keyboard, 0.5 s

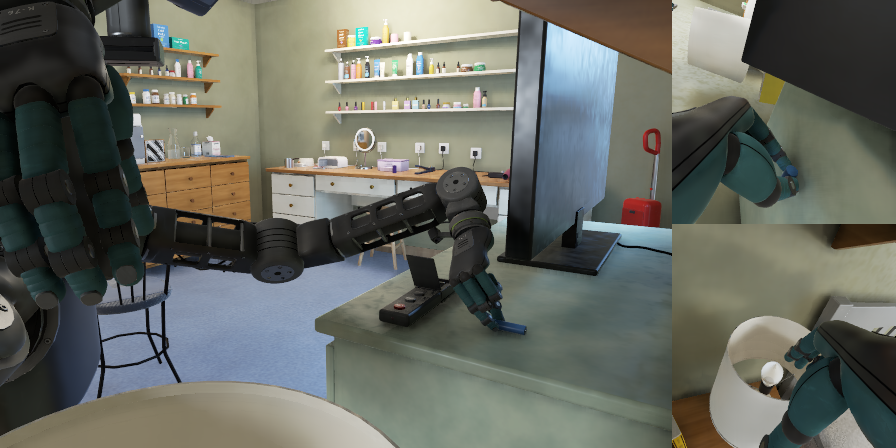R -118 63 280, 25 97 6, 25 0 -97, 96, tips 15 -12 123, 21 106 124, 4 106 125, -13 107 122. L 235 294 721, 47 82 -33, 57 0 82, 1, tips 15 -35 124, 16 -59 125, 7 -44 69, -10 -40 62. Camera 308, 0 20 98, 100 1 0

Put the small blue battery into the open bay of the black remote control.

L> r11 w1 q1 j1 x1 index -1 -1 1 middle 0 0 -4 ring 0 -1 -4
